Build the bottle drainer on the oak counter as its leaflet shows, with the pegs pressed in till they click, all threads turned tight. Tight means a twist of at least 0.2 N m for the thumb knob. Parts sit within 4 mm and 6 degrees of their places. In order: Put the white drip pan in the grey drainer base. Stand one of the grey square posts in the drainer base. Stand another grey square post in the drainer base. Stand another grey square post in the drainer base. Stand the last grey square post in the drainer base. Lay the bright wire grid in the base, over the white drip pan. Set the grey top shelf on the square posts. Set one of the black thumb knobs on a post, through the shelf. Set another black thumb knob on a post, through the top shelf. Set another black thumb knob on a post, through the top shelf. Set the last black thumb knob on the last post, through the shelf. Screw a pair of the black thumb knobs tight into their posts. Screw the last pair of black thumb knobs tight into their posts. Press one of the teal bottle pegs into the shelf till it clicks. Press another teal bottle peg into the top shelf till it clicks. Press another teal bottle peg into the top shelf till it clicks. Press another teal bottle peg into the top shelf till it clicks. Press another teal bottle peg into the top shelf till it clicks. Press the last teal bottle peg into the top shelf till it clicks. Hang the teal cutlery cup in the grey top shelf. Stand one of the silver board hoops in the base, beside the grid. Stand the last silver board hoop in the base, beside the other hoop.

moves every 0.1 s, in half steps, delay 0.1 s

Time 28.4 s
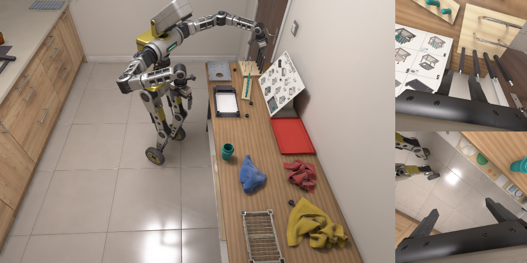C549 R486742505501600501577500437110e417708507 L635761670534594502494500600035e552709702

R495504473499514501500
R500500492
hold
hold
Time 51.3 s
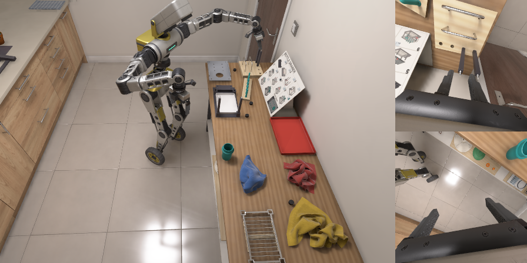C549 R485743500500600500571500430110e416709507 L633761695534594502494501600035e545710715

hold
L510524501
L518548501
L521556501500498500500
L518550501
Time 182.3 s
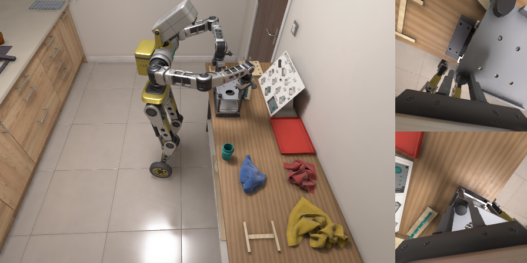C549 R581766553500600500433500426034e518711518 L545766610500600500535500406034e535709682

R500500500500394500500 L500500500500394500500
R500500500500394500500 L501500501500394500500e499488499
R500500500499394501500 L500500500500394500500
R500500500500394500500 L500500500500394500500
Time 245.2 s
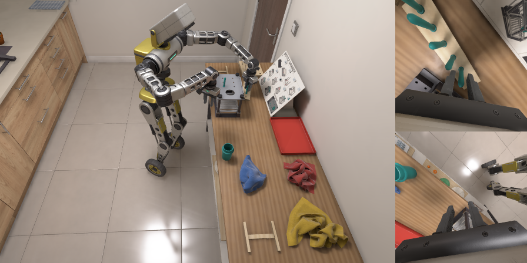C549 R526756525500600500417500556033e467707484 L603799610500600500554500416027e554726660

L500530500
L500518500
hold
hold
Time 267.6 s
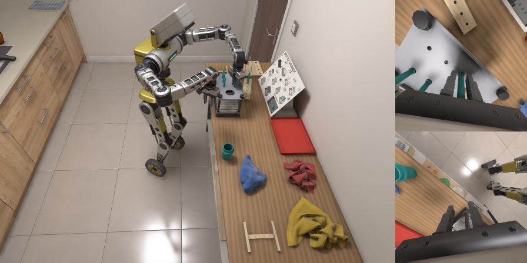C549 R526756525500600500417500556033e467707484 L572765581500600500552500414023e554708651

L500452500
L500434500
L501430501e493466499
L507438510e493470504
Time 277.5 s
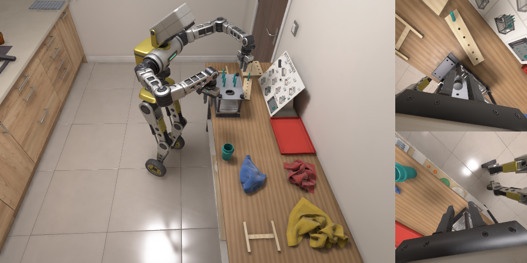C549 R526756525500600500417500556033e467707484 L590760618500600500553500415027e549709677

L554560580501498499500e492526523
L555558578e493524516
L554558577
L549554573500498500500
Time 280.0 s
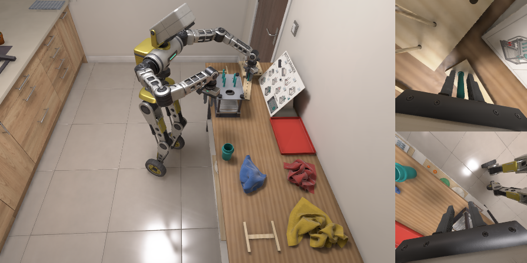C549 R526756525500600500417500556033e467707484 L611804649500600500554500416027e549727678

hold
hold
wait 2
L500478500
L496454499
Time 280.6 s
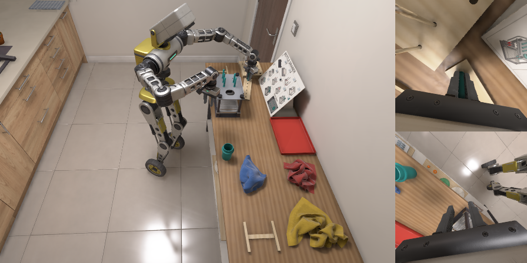C549 R526756525500600500417500556033e467707484 L611804649500600500554500416011e549726678

L479430496
L459420491
L439418483500500500500
L426424476e468466547
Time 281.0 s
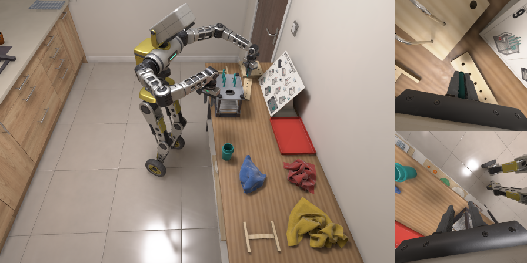C549 R526756525500600500417500556033e467707484 L607791648500600500554500416011e546721684

L420428467
L420432459500502503500
L426434448
L431438439
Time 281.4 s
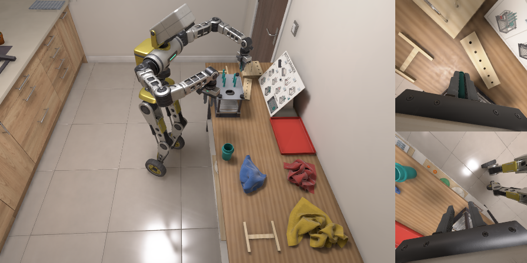C549 R526756525500600500417500556033e467707484 L591775642501600500554499416011e540716693

L438440429499502501500
L446444420
L457450412501502501500e530468449
L467456404501502501500e534466436
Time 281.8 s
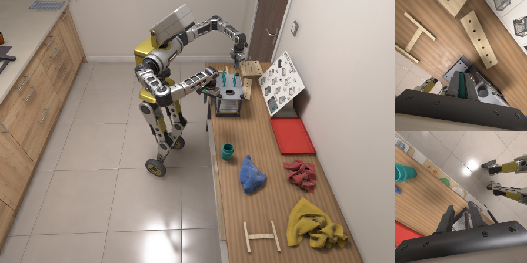C549 R526756525500600500417500556033e467707484 L577762627501600500553499415011e542712690

L476474404e533476432
L486494414e529488433
L493514441
L498526468
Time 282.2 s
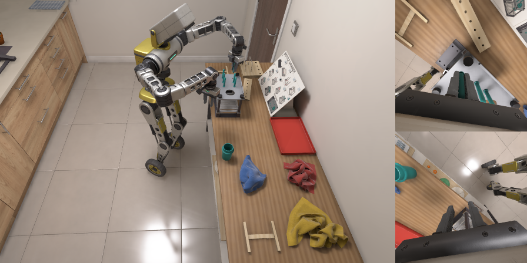C549 R526756525500600500417500556033e467707484 L572756606500600501552501415011e550706673

L498522487
L500510497
L500500500499502499500
hold
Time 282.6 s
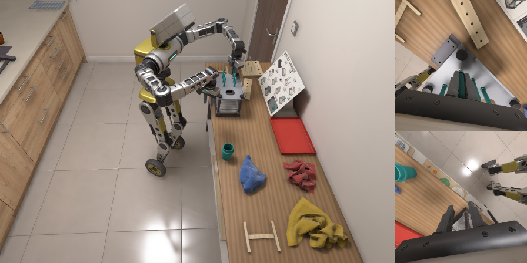C549 R526756525500600500417500556033e467707484 L572760603500600500552500415011e550708672

hold
L500502500
L500506500
L501510501
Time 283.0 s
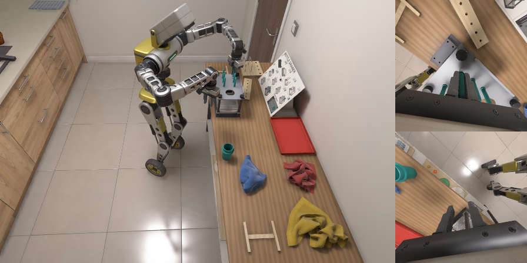C549 R526756525500600500417500556033e467707484 L572760603501600500551499414011e550708672

L501510501
L500512500
L500512500
L500512500
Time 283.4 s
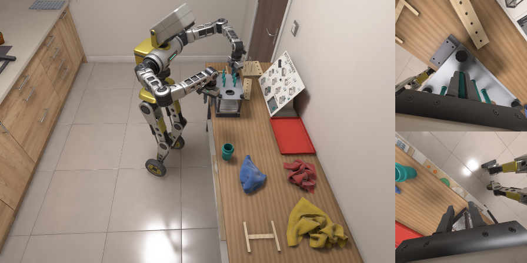C549 R526756525500600500417500556033e467707484 L572762603501600500551500414011e550709672

hold
hold
hold
L501510501
L501516501
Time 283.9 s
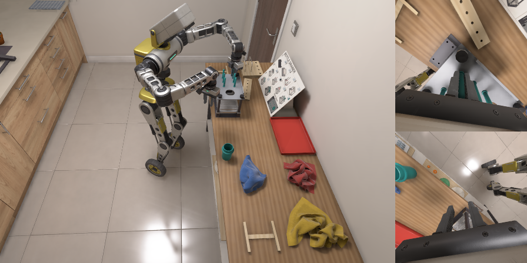C549 R526756525500600500417500556033e467707484 L572763603501600500551500414011e550709672

L501520501
L500522500501500501500
L500514500
L500502500501500501512
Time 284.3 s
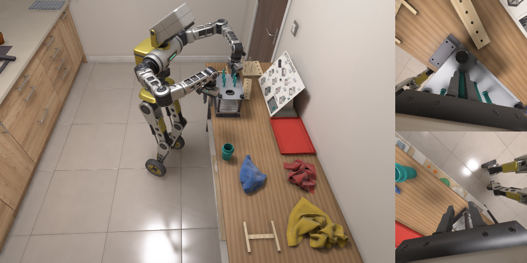C549 R526756525500600500417500556033e467707484 L572765603501600500551499414011e551710672

L501500501
hold
L500498500
hold
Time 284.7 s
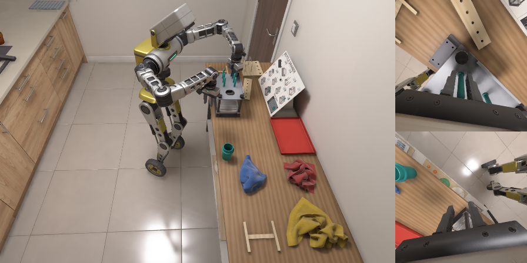C549 R526756525500600500417500556033e467707484 L572765603500600500551500414023e551710672

hold
hold
L500480500
L500458500
L500440500e496472499
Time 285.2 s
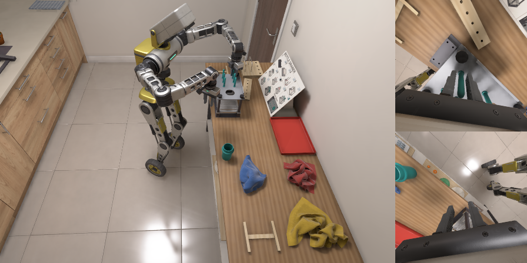C549 R526756525500600500417500556033e467707484 L572762603500600500552500414023e551709672

L500434500500498500500e496468496
L503438508500494500500e493474504
L506448523500484500500
L511462552500466500500
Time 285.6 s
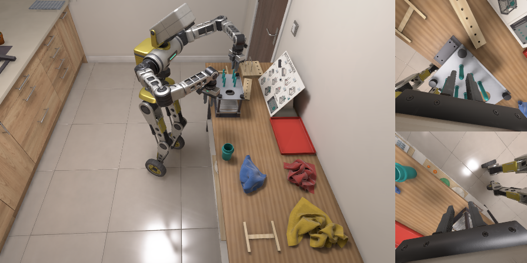C549 R526756525500600500417500556033e467707484 L572749604500600500554500416023e550704672

L518472579500448500500
L521480596500436500500
L522484599500434500500
L521488596500436500500e466506559
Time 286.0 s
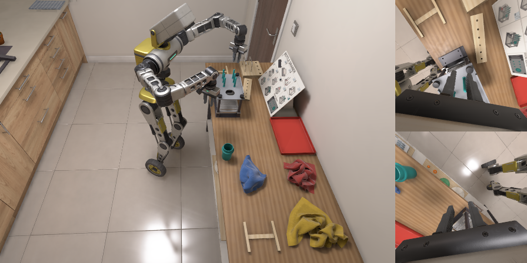C549 R526756525500600500417500556033e467707484 L576743622500600500583500444023e545704683

L521492590501440501500
L517500572501452501500
L511506549500466500500
L506506525500482500500
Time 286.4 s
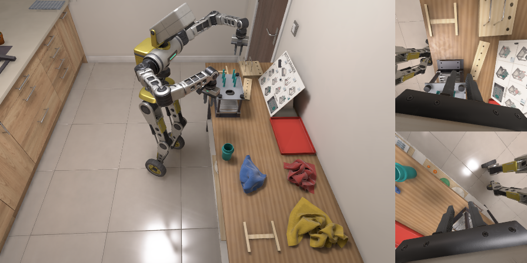C549 R526756525500600500417500556033e467707484 L580742639500600500598500481023e538706694

hold
hold
hold
B500500505
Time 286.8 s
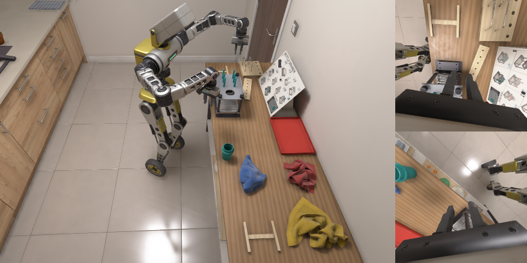C549 R526756525500600500417500556033e467707484 L580743641500600500599500485023e537707695

B500500518
B500500535
L500500503 B500500550
R501500504 L499500504 B500500560
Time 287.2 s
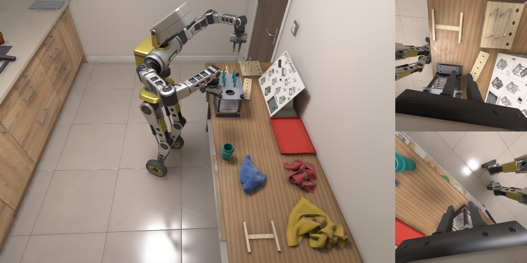C549 R532756530500600500413500550033e473707485 L577743650500600500600500492023e532707700

B500500564
B500500560
B500500550
B500500535
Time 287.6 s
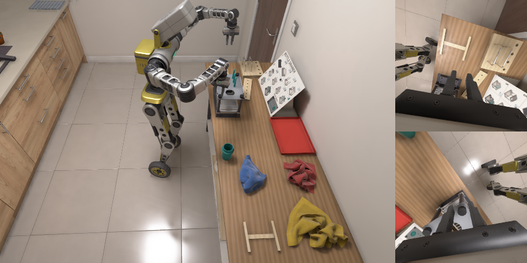C549 R544756550500600500405500531033e499707494 L565743676500600500599500512023e509707717

R500500497 B500500517
L503500497
R500500497
hold
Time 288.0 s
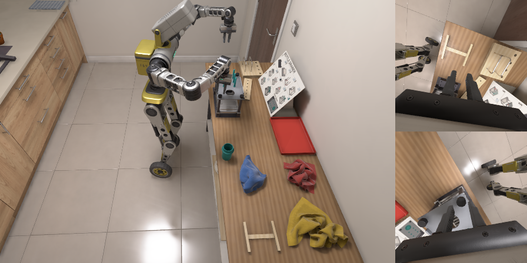C549 R546756552500600500404500529033e502707496 L563743679500600500599500515023e506707718

L500500500
hold
hold
R502506474500498500540
R505510449500496500540
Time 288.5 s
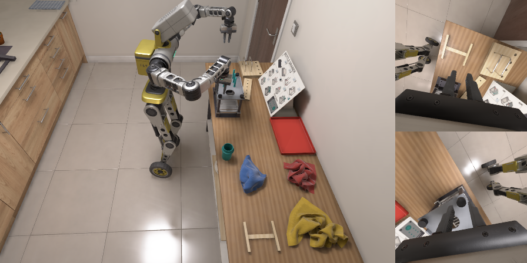C549 R546756552500600500404500529033e502707495 L563743679500600500599500515023e506707718

R509516425500494500538
R510520409500494500500
R511522402500494500500
R511522399500492500500
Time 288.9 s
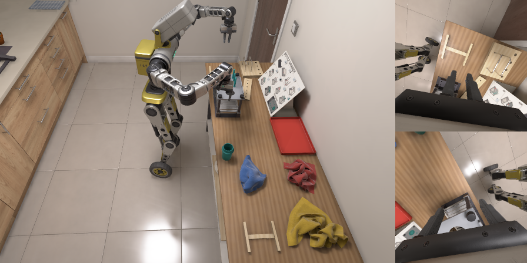C549 R548759537500600500403500525082e495710489 L563743679500600500599500515023e506707718

R511522399500492500500
R510522401499494501500
R511520402497494500500
R511520402499492499500
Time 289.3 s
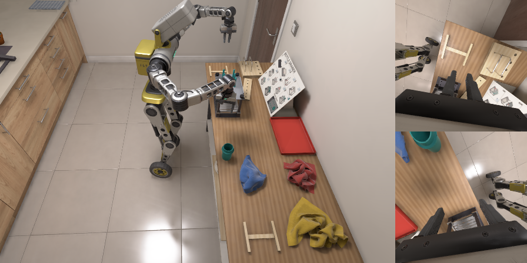C549 R550765513499600500402499519082e485714482 L563742679500600500599500515023e506707718

R512522401500492500500
R512522401500494500500e487504493
R511520402499494499500e489502495
R510520401499492499500e494506497
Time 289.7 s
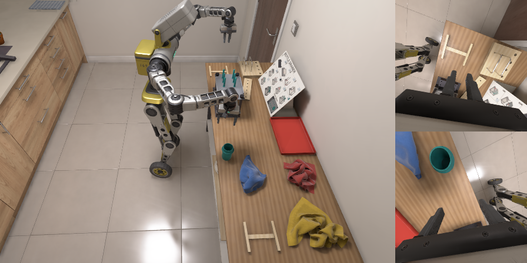C549 R552769495499600501401499514082e482715480 L563742679500600500599500515023e506707718

R511520405500492500500e506510503
R510520412500494500500e511508505
R509514431499496499500
R505510452499496499500
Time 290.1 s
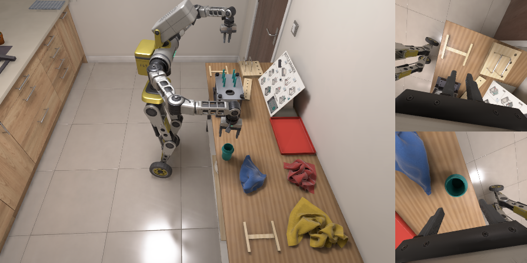C549 R555773472500600501400500509082e483717481 L563743679500600500599500515023e506707718

R505504477
hold
hold
R500500500
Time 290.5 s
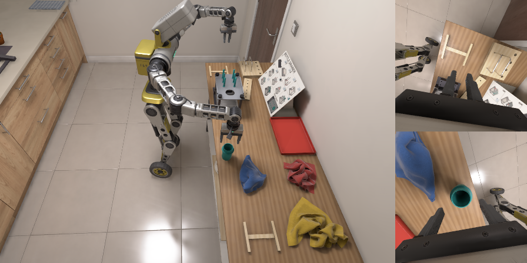C549 R555774468500600500400500507082e484718481 L563743679500600500599500515023e506707718

R499504499
R499524499
R499546496499500501500
R500554497
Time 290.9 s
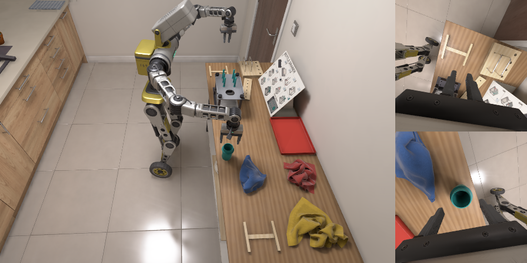C549 R555778467500600500400500508082e485719481 L563743679500600500599500515023e506707718

R500548500
R499542501
R500534500
R500520500
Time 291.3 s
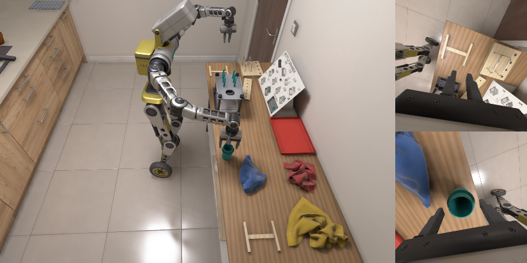C549 R555787467500600500400500508082e485722481 L563743679500600500599500515023e506707718

hold
R500500500
R500498500500500500460
R500500500500500500460
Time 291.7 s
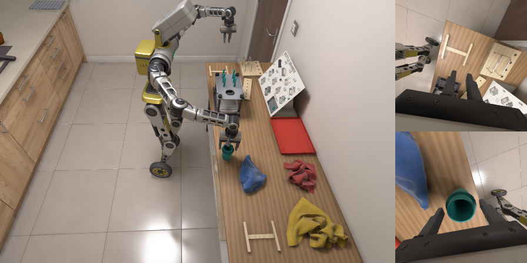C549 R555789467500600500400500508082e485723482 L563743679500600500599500515023e506707718

R500500500500500500460
R500500500500500500490
R500500500500500500490
R500500500500500500490
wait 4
R502480516500498500500
R503460534500496500500
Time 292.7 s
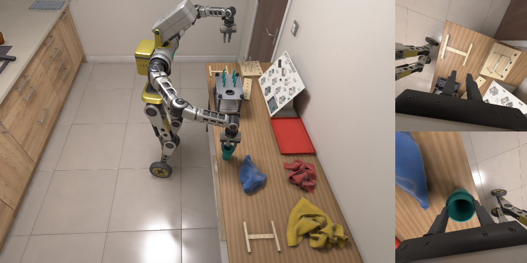C549 R555789467500600500400500508057e485723482 L563743679500600500599500515023e506707718

R505446561500494500500
R506442581500492500500
R509442592500492500500
R507442593501490501500
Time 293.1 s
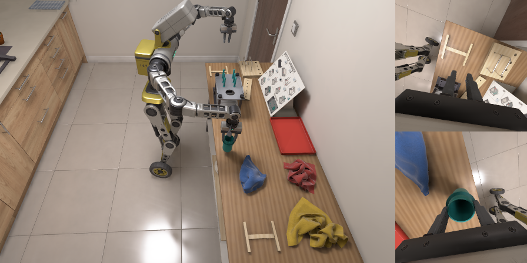C549 R556778481500600499400500502057e484718481 L563743679500600500599500515023e506707718

R509444595501490501500e519470512
R509444595501490499500e520470514
R509444595501490499500
R507446593501490501500
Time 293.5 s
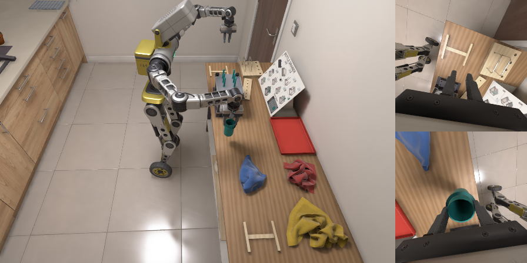C549 R558767499500600499400500496057e487714483 L563743679500600500599500515023e506707718

R507446593501490501490
R509446595500492500490
R509446595500492500490
R507448596500490500500
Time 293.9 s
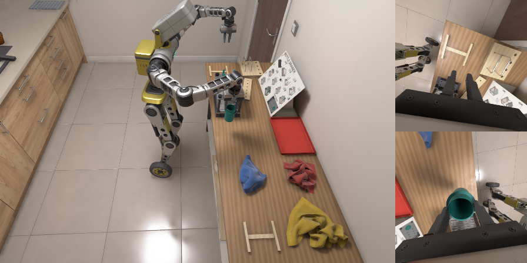C549 R559755519500600500401500489056e495709489 L563742679500600500599500515023e506707718

R509450597500490500500
R509452597501490501500
R509454597501490501500
R507460599500490500500
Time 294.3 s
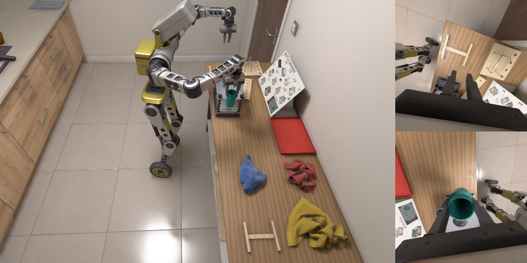C549 R561743543499600500402499481056e506702502 L563743679500600500599500515023e506707718

R507472596501490499500
R507486588501490499500
R505508561
R503522534500496500500
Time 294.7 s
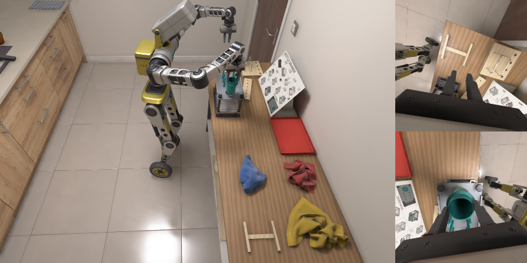C549 R563738561500600500403500475056e512699512 L563743679500600500599500515023e506707718

R502520513
hold
hold
hold
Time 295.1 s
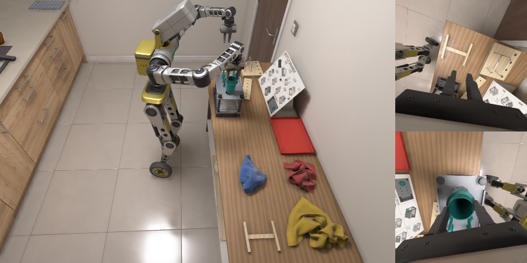C549 R563741565500600500404500473056e514701515 L563743679500600500599500515023e506707718

R501520501
R503542503
R501554501
R500556500
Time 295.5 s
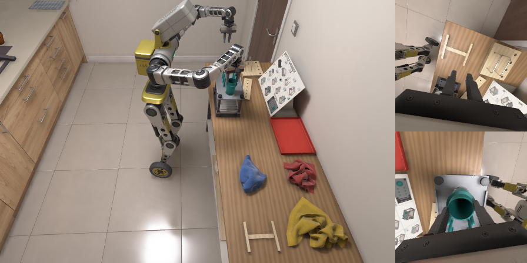C549 R564747566500600500404500473056e514703515 L563743679500600500599500515023e506707718

R499556501
R500554500
R500546500
R500536500e500508497
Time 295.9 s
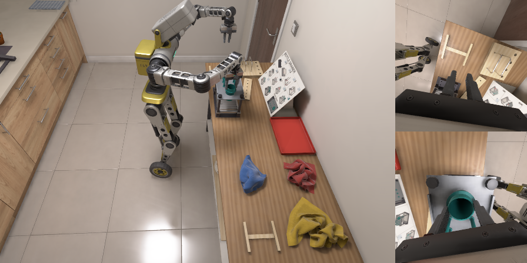C549 R564759565500600500404500473056e515708513 L563743679500600500599500515023e506707718

R500526500
R500520500500500500516
R500514500
hold
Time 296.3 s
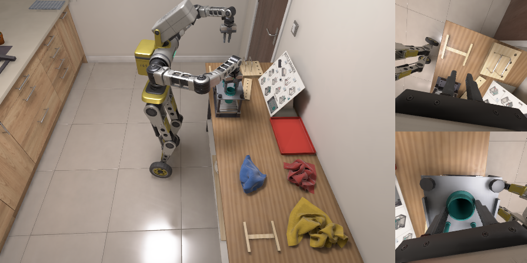C549 R564764566500600500404500473072e515710513 L563742679500600500599500515023e506707718

hold
hold
hold
R500478500 L518516504500502494503
R499460496 L540532508503502489500
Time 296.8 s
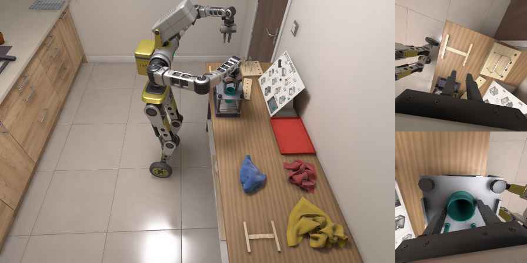C549 R564763565500600500404500473072e515710513 L565744679502600500599499514026e506707718

R493456482500494500500 L558548512503502483500
R484464459500486500500 L571558513502504477500
R473470433500478500500 L577564516504504476500
R466474414500472500500 L578564514504504476500
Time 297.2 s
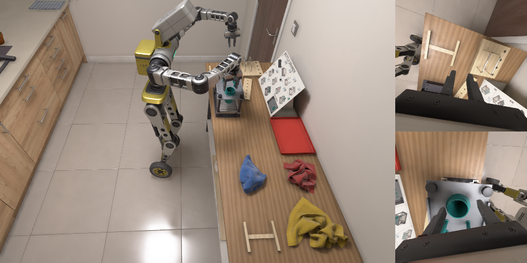C549 R560755557500600500407500464072e510707506 L579756682516599502598484512026e509711717

R462478407500468500500 L578562514502504474500
R460480406500468500500 L578562514502506474500
R460480406500470500500 L575560514502504474500e517514488
R460480406499470501500 L570556512502504477500
